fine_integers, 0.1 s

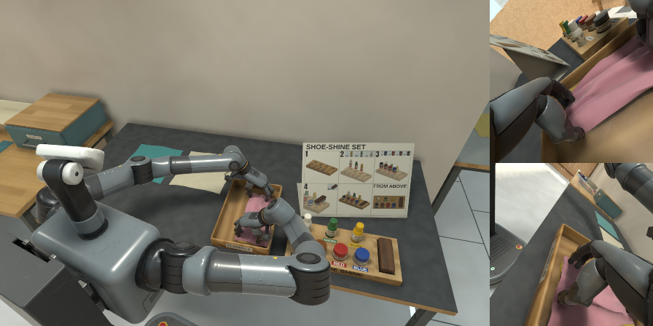R 425 -222 26, 1 3 -100, 4 100 3, 60, tips 17 9 123, 27 86 125, 6 86 125, -13 40 66. L 628 -170 25, 0 -3 -100, -21 98 -3, 56, tips 17 -10 123, 27 -82 125, 6 -83 124, -13 -40 66. Base. Camera -182 -542 994, 67 35 -66, 44 -90 -3
42520,-22215,2606,630,31338,451,6027,1695,915,12348,2713,8603,12498,560,8581,12460,-1313,4047,6649,62810,-17033,2508,3363,-31193,476,5583,1668,-1038,12346,2679,-8242,12481,560,-8301,12447,-1314,-4050,6633,0,0,0

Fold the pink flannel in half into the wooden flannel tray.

42540,-22284,2484,627,31336,477,6824,1706,215,12341,2699,8702,12500,560,8687,12470,-1325,4048,6710,62831,-17064,2478,3363,-31191,476,5912,1668,-938,12346,2697,-8257,12432,560,-8532,12495,-1317,-4034,6584,1,1,-3
